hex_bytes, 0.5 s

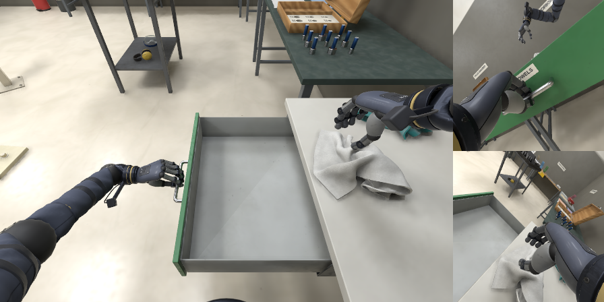R 269 324 342, -5 99 17, -26 -17 95, 42, tips 15 18 124, 21 75 125, 4 75 125, -12 76 121, -27 78 109. L -162 619 404, 77 64 4, -64 77 -2, 0, tips 15 -42 124, 20 -54 125, 3 -53 125, -13 -58 121, -28 -58 109. Base. Head 0 48. Camera 1306, 0 74 67, 100 0 0

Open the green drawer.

8008008008008008008FF8008008008008008008008008008008008008008008007FA864789800800800FF7800800800800800800800800800800800800800800800800800800800800
